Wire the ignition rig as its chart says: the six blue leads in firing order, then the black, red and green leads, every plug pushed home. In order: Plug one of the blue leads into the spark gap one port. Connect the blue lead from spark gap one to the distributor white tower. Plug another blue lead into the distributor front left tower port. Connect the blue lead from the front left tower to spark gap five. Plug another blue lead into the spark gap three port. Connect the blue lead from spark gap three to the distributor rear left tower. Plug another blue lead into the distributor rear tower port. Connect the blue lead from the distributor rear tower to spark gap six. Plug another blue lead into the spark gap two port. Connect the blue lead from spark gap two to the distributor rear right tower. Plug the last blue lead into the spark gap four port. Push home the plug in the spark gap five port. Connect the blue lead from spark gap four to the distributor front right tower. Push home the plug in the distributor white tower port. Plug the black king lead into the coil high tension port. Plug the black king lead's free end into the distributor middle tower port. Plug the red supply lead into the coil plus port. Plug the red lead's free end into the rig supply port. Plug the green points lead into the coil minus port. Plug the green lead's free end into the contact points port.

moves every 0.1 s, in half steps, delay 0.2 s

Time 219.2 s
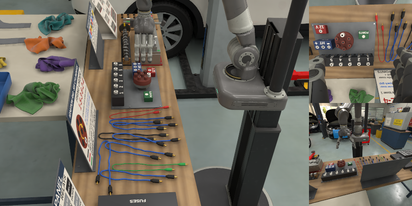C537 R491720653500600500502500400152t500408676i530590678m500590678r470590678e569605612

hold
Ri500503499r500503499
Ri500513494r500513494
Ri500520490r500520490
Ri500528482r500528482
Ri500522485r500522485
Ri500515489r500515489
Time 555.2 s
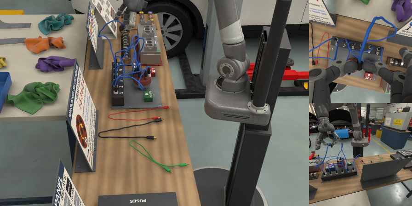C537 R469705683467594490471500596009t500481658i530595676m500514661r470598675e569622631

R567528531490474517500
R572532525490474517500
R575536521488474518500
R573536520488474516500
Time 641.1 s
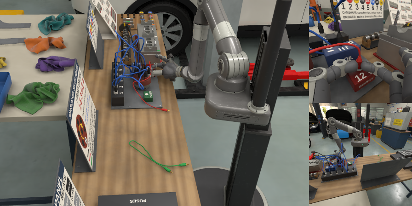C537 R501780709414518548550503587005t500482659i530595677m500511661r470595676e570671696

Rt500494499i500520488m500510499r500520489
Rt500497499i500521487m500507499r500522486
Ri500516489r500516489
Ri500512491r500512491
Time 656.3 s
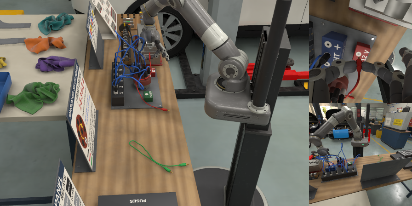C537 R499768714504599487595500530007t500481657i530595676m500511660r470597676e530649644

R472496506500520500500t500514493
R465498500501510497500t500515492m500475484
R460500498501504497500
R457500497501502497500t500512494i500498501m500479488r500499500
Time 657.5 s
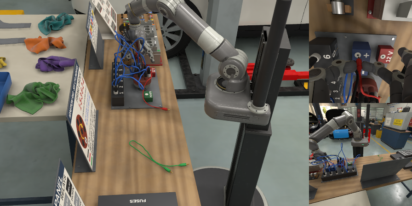C537 R479768713504599486600497509007t500481657i530593677m500511661r470593677e521659644

hold
hold
hold
hold
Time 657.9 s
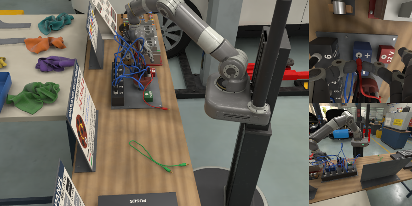C537 R479768713504599486600497509007t500481657i530593677m500511661r470593677e521659644

hold
hold
hold
R499500498
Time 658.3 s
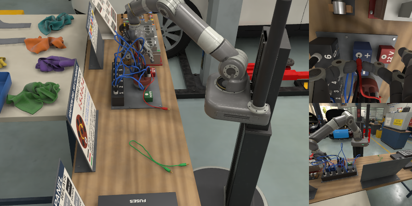C537 R479768713504599486600497509007t500481657i530593677m500511661r470593677e521659644

hold
hold
hold
hold
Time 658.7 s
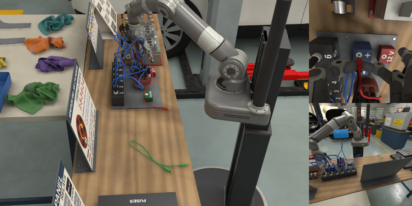C537 R479768713504599486600497509007t500481657i530593677m500511661r470593677e521659644

R499504498494500492500
R499508498488500488500
R497512499491500491500t500509496i500501500m500486492r500501500
R500510500t500510495m500483490
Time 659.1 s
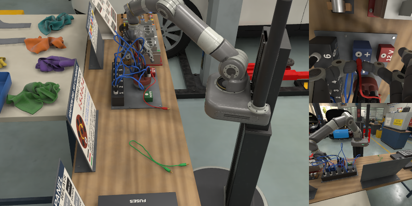C537 R479768712507598483599494510007t500481657i530593677m500511661r470593677e520661645

R501506497t500508497m500487493
R500506500
R500508500
R500508500
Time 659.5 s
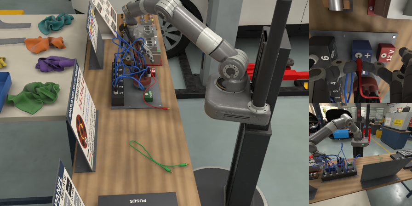C537 R479770712510598481599492510007t500481657i530594676m500511661r470594677e519664647

R500508500
R500510500
Rt500509496m500484491
Rt500511495m500482489
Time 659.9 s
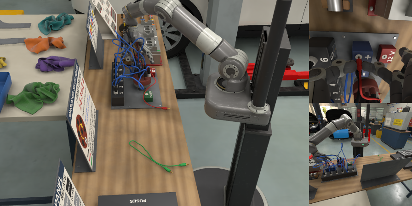C537 R479772712510598481599492510007t500481658i530594676m500512661r470594677e518665648

Rt500512494m500479487
Rt500514493m500477485
Rt500516491m500474482
R500510500
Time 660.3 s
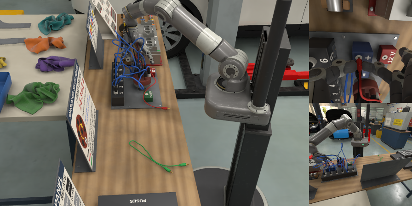C537 R479772712510598481599492510007t500481657i530594676m500511661r470594677e518665648

R500516500
R502518499
R502518499
R502520499
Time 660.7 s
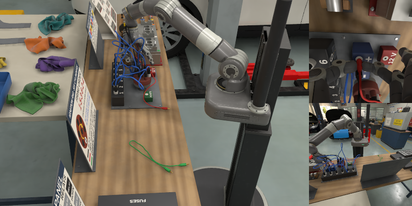C537 R479773712510598481599492510006t500482657i530594676m500511660r470594677e518666648

R502524499
R502526499
R502524499
R502530499
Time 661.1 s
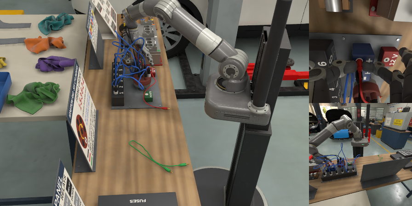C537 R479775712509598481599492510006t500482657i530594676m500512660r470594677e517667648

R502534499
hold
Rt500515494m500474486
R503524501
R503514501
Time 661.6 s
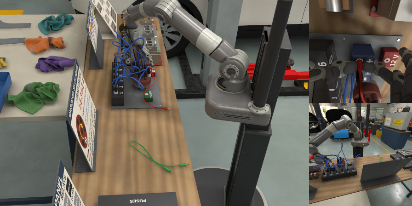C537 R479775712509598482599493510007t500482655i530594676m500513658r470594677e517667648

R502506499
R502500499
R502500499
Rt500515492m500474484
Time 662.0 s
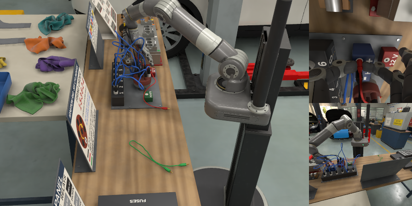C537 R479775712509598481599493510006t500482657i530594676m500512660r470594677e518666648

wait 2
R502502499500500500500t500513492i500503498m500477485r500503498
Rt500505497i500515492m500491493r500515492
Rt500495500i500521488m500507499r500524486
Rt500492501i500520488m500513500r500522486
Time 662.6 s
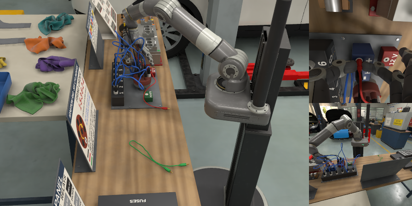C537 R479775712509598481599493509006t500482657i530595676m500511660r470595676e518666648

R500502500t500491501i500516489m500515500r500515489
Rt500492501i500512490m500510501
Rt500494501m500504501r500509492
Rt500496501
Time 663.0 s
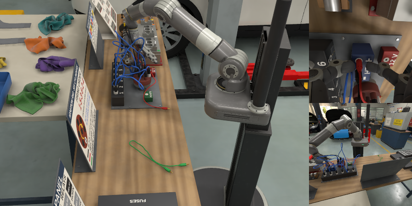C537 R479775712509598481599492509025t500475658i530619662m500523660r470617664e518666648

Rm500499500r500505496
Rr500505496
R500498500r500503497
R501494502t500501500r500501499
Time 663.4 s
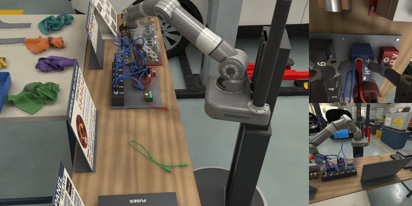C537 R479775712509598481599492509032t500470658i530624657m500525660r470623659e518666648

R500488504503500501500r500501499
R501482506503500503500t500502500r500502498
R501478508506500504500t500502500
R501474513509500505500t500502500
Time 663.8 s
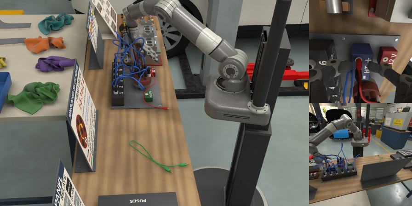C537 R479773713508598482599493509031t500471658i530625656m500525660r470623659e518665648

R505472515513498505500
R513472518519498507500t500502499r500503497
R528474518520498506500
R549478515518498505500
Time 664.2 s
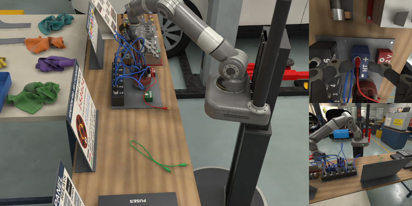C537 R480767716504599490599497510029t500473658i530625656m500525660r470623659e520660645

R561486510513496505500
R573490507510492502500t500500501
R573490502507486501500
R567490498504478500500
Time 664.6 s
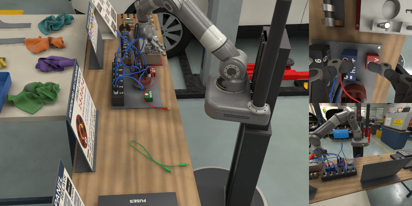C537 R491763720500600501599500512028t500474658i530625656m500525660r470622659e526650639

R561492495502472499500
R555492491500468500500
R543494489500470500500t500500499
R530494493500480500500
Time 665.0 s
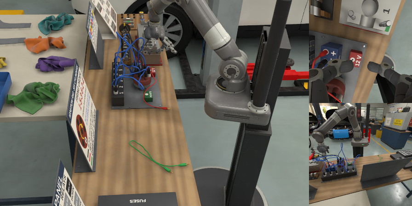C537 R505762719498600504595500530028t500473658i530625656m500525660r470622659e535642638

R514498498499488498500
R506500499
hold
hold
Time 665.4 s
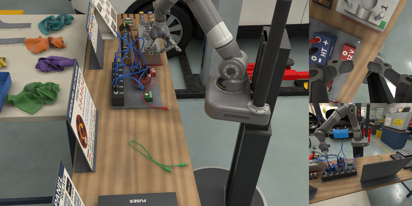C537 R511761718498600504590500544028t500474658i530625656m500525660r470622659e541637638

hold
R504500494500496500500
R510502487500488500500
R520502476500478500500
R526502466499470498500
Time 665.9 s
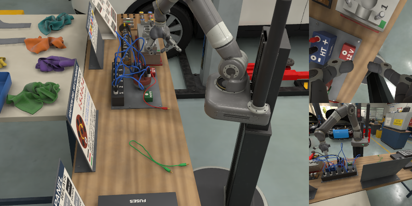C537 R511761718498600504590500544028t500474658i530625656m500525660r470622659e541637638

R530502460499464498500
R530504458497462499500
R530506454497462499500
R527506448498462496500
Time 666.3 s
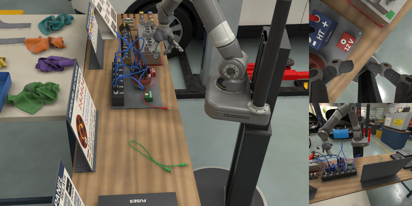C537 R516761711498600503578500563028t500474658i530625656m500525660r470622659e547633635

R521508440500462496500
R519510435499464494500
R518510433499464494500
R516510429499464492500
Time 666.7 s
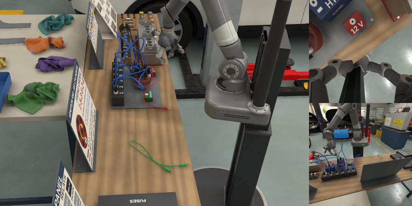C537 R522763699499600502556499583028t500474658i530625656m500525660r470622659e555628632

R517514420500468489500
R516516414500472485500
R515520406500478480500
R513524398501482478500
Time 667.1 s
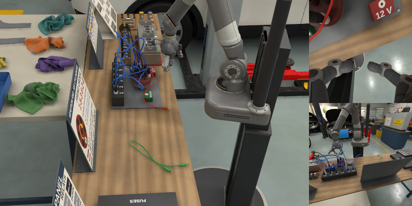C537 R527765683504600503532496595028t500474658i530625656m500525660r470622659e561624625

R512526396503482477500
R512526396502484475500
R509526404503488477500
R505528412504490479500
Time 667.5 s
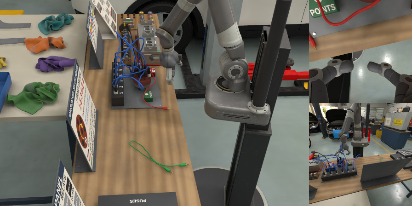C537 R530770662519598506515491598028t500474658i530625656m500525660r470622659e560624617

R498530426502494479500
R489530437500500480500e440530474
R484530446499502483500
R486528454500502485500
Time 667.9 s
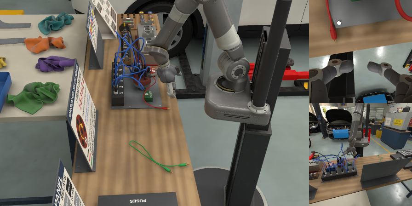C537 R532776642535593511506486599028t500474658i530625656m500525660r470622659e551627607

R491522465500502489500
R494514476499500494500
R498506490
hold
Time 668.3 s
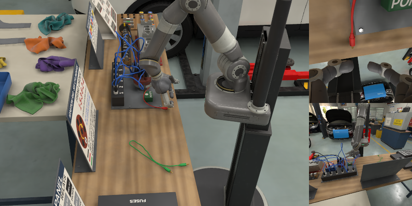C537 R529782632546588512505484599028t500474658i530625656m500525660r470622659e540634602

hold
hold
hold
R485506500500502500500
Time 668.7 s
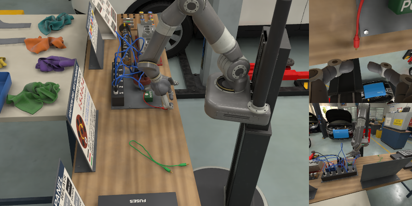C537 R529783630546588512505484599028t500474658i530625656m500525660r470622659e539635601

R471512498
R463520497
R464528498501502502500
R476530500
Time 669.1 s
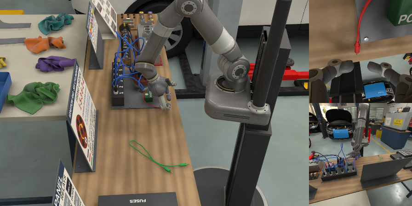C537 R525785630547588511506484599028t500474658i530625656m500525660r470622659e536637601

R490528502
R498520501
R500512500
hold
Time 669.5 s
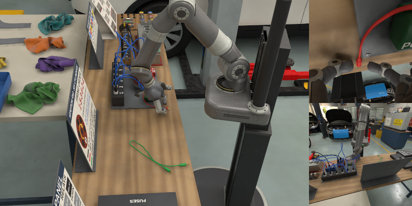C537 R521791630546588511507484598028t500474658i530625656m500525660r470622659e530643600

Rt500499501
hold
Rt500499502
Rt500503501m500496500r500502498
Rt500504501m500495500
Rm500495500
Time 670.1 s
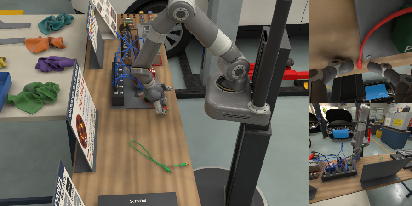C537 R521792630546588511507484599027t500474657i530625656m500525660r470622659e529643600

R501502502t500503501m500495500
Rt500503501m500495500
Rm500495500
Rt500503500m500495500
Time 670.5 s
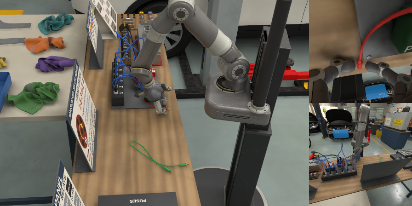C537 R520792630546588511507484599019t500478657i530625656m500520660r470621660e529643600

Rt500503500m500495500
Rt500504500m500495500
Rt500504500m500495500
Rt500501500m500499500
